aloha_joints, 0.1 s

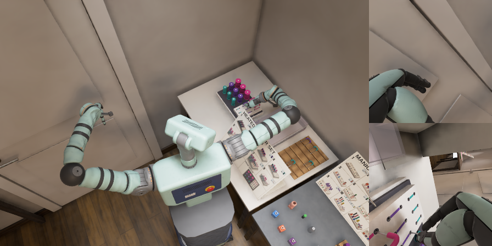R joints 30 97 -60 82 -34 68 5, 397 -494 106, 52 11 -84, -18 98 2, 0, tips 13 31 105, 14 47 105, 5 37 63. L joints 5 135 12 112 131 -58 50, 441 330 414, 0 0 -100, -100 0 0, 81, tips 13 10 103, 18 -89 104, 3 -90 105. Torso joints 275. Base. Camera -431 72 1617, 49 -9 -87, -32 -95 -8
[0.083, 2.357, 0.216, 1.954, 2.287, -1.016, 0.866, 1.00, 0.013, 0.010, 0.103, 0.018, -0.089, 0.104, 0.003, -0.090, 0.105, 0.517, 1.697, -1.050, 1.427, -0.599, 1.189, 0.094, 0.00, 0.013, 0.031, 0.105, 0.014, 0.047, 0.105, 0.005, 0.037, 0.063, 0.275, 0.000, 0.000, 0.000]

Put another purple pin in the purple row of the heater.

[0.084, 2.357, 0.216, 1.955, 2.287, -1.016, 0.866, 1.00, 0.013, 0.010, 0.103, 0.018, -0.089, 0.104, 0.003, -0.090, 0.105, 0.574, 1.747, -1.074, 1.456, -0.704, 1.252, 0.274, 0.04, 0.013, 0.026, 0.105, 0.013, 0.052, 0.105, 0.005, 0.037, 0.062, 0.275, 0.000, 0.000, 0.000]
